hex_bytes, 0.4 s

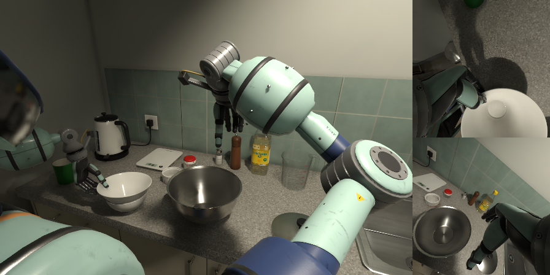R 51 222 579, 0 100 0, 36 0 93, 96, tips 15 -12 123, 21 106 124, 4 106 125, -13 107 122. L -378 481 722, 77 63 -8, 63 -78 -6, 0, tips 15 -41 123, 21 -54 124, 2 -53 125, -13 -49 121. Camera 1478, 0 37 93, 100 0 0

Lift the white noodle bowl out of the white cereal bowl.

80080080080080080000080080080080080080080080080080080080080A80D7F8800800800FFD7FC7FF80D8008008008008008007FB7D5818
